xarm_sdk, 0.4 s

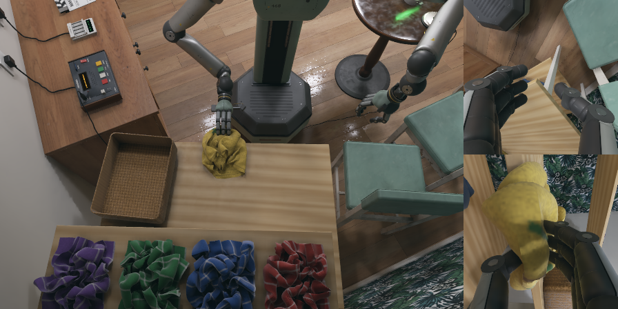R 529 -260 755, 100 1 -7, 7 0 100, 6, tips 0 -12 145, 23 8 146, 0 12 147, -23 9 146. L 516 306 901, -5 -25 -97, 64 73 -23, 36, tips 0 28 145, 23 -26 146, 0 -26 147, -23 -26 146. Base. Camera 1139 -176 2008, -38 -3 -93, -3 100 -3
right.set_servo_cartesian([529.1, -260.1, 755.4, 94.1, 0.0, 90.4])
right.set_gripper_position(43)
right.move_thumb(0.0, -12.0, 145.0)
right.move_index(23.0, 8.1, 146.2)
right.move_middle(0.0, 12.1, 147.0)
right.move_ring(-23.0, 8.6, 146.2)
left.set_servo_cartesian([515.8, 306.3, 901.3, -166.8, 7.1, 140.6])
left.set_gripper_position(242)
left.move_thumb(0.0, 27.8, 144.8)
left.move_index(23.0, -25.8, 146.5)
left.move_middle(0.0, -25.8, 146.6)
left.move_ring(-23.0, -25.8, 146.5)
base.move(0.0, 0.0, 0.0)

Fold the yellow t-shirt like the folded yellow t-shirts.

right.set_servo_cartesian([539.8, -260.3, 756.9, 94.1, 0.0, 90.4])
right.set_gripper_position(1)
right.move_thumb(0.0, -8.0, 143.0)
right.move_index(23.0, 6.3, 145.6)
right.move_middle(0.0, 7.1, 145.9)
right.move_ring(-23.0, 5.8, 145.1)
left.set_servo_cartesian([515.8, 306.2, 901.3, -166.8, 7.1, 140.6])
left.set_gripper_position(243)
left.move_thumb(0.0, 28.6, 145.0)
left.move_index(23.0, -26.0, 146.5)
left.move_middle(0.0, -26.2, 146.3)
left.move_ring(-23.0, -25.5, 146.6)
base.move(0.1, 0.0, 0.0)
